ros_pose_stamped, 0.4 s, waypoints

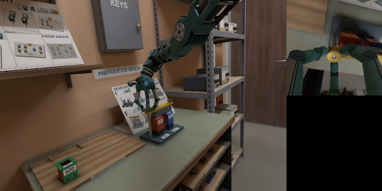R 591 -198 992, 0 0 -100, -41 -91 0, 31, tips 0 -24 152, 20 12 152, -21 12 152. Base. Camera 126 383 1203, 63 -75 -20, -78 -62 -11
pose: {position: {x: 0.5908, y: -0.1982, z: 0.9916}, orientation: {x: -0.978, y: 0.208, z: 0.002, w: 0.000}}
gripper: {position: 0.0310}
thumb: {thumb_x: 0.0000, thumb_y: -0.0240, thumb_z: 0.1518}
index: {index_x: 0.0203, index_y: 0.0117, index_z: 0.1521}
middle: {middle_x: -0.0208, middle_y: 0.0120, middle_z: 0.1520}
base: {forward: 0.0000, left: 0.0000, turn_left: 0.000}

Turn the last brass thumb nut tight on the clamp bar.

pose: {position: {x: 0.5915, y: -0.1979, z: 0.9916}, orientation: {x: -0.974, y: 0.226, z: 0.001, w: 0.000}}
gripper: {position: 0.0230}
thumb: {thumb_x: 0.0000, thumb_y: -0.0186, thumb_z: 0.1524}
index: {index_x: 0.0180, index_y: 0.0103, index_z: 0.1523}
middle: {middle_x: -0.0190, middle_y: 0.0106, middle_z: 0.1522}
base: {forward: -0.0001, left: 0.0000, turn_left: 0.000}
